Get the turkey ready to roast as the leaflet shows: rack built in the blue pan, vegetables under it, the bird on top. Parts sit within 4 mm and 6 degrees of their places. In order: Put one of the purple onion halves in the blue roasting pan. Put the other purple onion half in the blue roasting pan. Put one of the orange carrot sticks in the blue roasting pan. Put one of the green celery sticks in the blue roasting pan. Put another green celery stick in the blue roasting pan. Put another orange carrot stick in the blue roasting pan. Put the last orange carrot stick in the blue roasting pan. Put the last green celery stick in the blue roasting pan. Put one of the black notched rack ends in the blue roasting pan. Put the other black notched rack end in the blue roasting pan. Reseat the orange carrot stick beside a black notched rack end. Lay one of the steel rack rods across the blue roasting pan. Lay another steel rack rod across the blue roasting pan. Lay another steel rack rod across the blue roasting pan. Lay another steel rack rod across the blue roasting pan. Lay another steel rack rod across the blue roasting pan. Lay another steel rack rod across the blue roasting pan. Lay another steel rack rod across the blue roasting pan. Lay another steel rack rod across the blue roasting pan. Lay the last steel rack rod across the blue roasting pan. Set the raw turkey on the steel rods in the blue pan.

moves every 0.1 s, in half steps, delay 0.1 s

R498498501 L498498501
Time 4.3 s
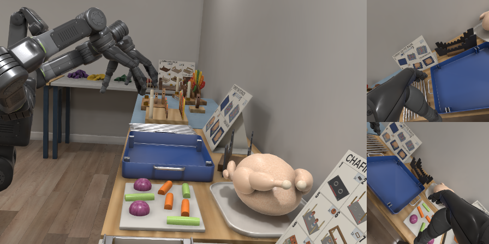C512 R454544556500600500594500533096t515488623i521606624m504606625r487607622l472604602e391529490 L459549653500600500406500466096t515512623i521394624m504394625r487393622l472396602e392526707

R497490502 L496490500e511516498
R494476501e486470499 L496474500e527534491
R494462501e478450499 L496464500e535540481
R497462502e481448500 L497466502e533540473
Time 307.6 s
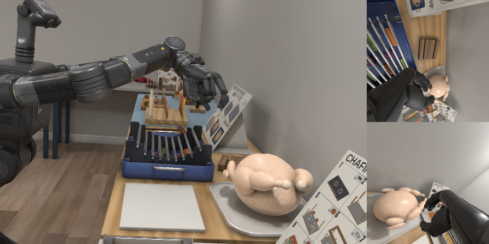C512 R525549547527594479574466442032t515523624i523571625m507570626r490540566l479539560e436535521 L528550622556501417486402489016t516468625i521437626m504437626r487437622l472435609e430538698

Lt548457472i511432476m501425487r493439492l489474497
Lt531451464i510446470m502429474r491428477l482452482
Lt511464471i506471476m502456474r492442468l484457478
Lt502483484i503487486m501480482l490469477
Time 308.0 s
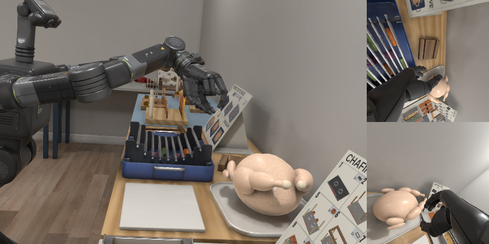C512 R525549547527594479574466442032t515523624i523571625m507570626r490540566l479539560e436535521 L528550622555501417486402489050t569431602i532366607m505365618r481381618l461408606e430538698

Lt499493495m500491489l496487486
Lt499498499l498494493
hold
Rt500499501i500502501 Lr500497496
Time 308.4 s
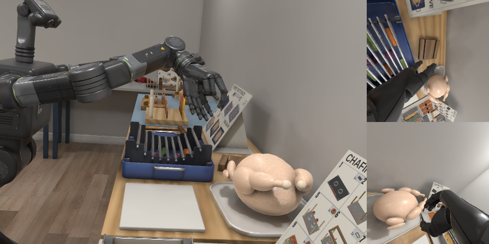C512 R525549547527594479574466442032t515523624i523571625m507570626r490540566l479539560e436535521 L528550622556501417486402489049t570413587i534354593m505344599r477355598l451378585e430538698

Rt500492502i500510502m500506501r500500503l500499501 Lm500499500
Rt500479502i499523502m499517502r499502527l502497513 Lt501502501
Rt501471499i498526499m498529500r496528551l499509538 Lt500501500
Rt501473497i498524497m498524500r496555551l493541547
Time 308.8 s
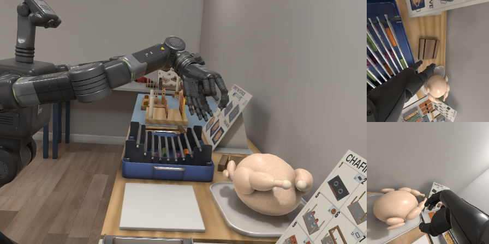C512 R525549547527594479574466442049t514515626i523581628m506577627r490539572l479538563e436535521 L528550622556501417486402489049t569412586i534354593m505342597r477354596l451376582e430538698

Rm498520498r499557530l491562531
Rt500492498i499507498r501541507l492553507
Rr501520498l499527495
Rr500510498l501512495
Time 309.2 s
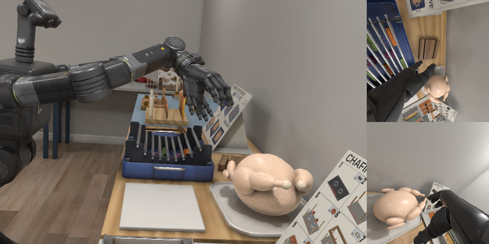C512 R525549547527594479574466442096t515489623i521605624m504605626r488597624l471592608e436535521 L528550622556501417486402489049t568412586i534354593m505343597r477354596l451376582e430538698

Rl501506497 B500498501
B502492502
B505482505
B507472507
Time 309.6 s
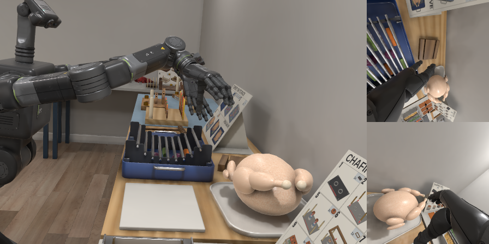C512 R525548547527594478574465442096t515488623i521605624m504606625r488607622l472603603e437535520 L528549622556501417486402490049t568412586i534354593m505343597r477354596l451376582e430538697

B509463510
B511457512
B513450514
B514445515
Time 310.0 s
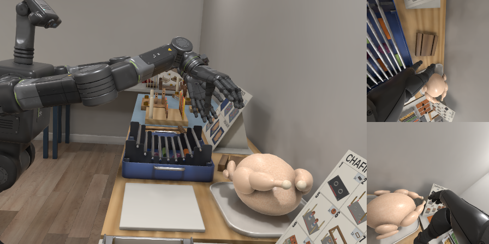C512 R532549536527594479576466444096t515488623i521605624m504606625r488607622l472604602e444535507 L532550612558501419486402489049t568412586i534354593m505343597r477354596l451376582e433538684

B515441516
B516439516
B516438517
B516438517
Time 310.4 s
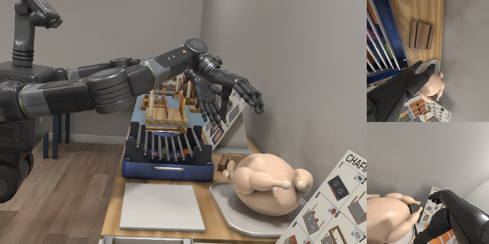C512 R543549520528594481578466448096t515488623i521605624m504606625r488607622l472604602e457535488 L540550596562501421486402488049t568412586i534354593m505343597r477354596l451376582e437538664

B516440517
B515444515
B513448514
B511455512
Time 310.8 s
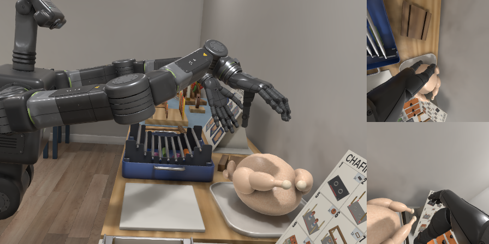C512 R557549504529594482581466452096t515488623i521605624m504606625r488607622l472604602e472535467 L550550579566501425487402487049t568412586i534354593m505343597r477354596l451376582e443538642

B510462510
B508470508
B505479506
B503489504
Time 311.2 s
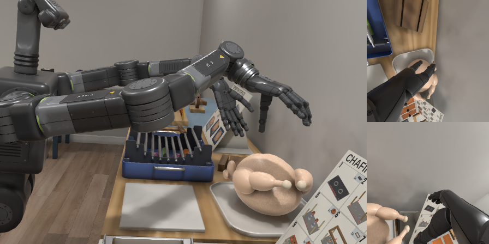C512 R565549494530594483582466454096t515488623i521605624m504606625r488607622l472604602e482535455 L556550569568501427488402487049t568412586i534354593m505343597r477354596l451376582e448538629

hold
hold
hold
hold
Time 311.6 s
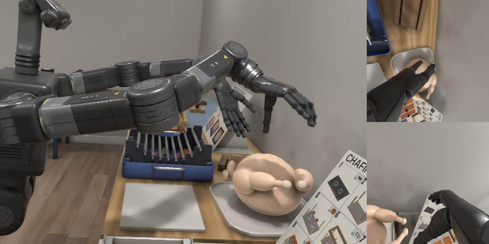C512 R567548493530594483582466455096t515488623i521605624m504606625r488607622l472604602e484535453 L557550568569501427488402487049t568412586i534354593m505343597r477354596l451376582e448538627

hold
hold
hold
hold
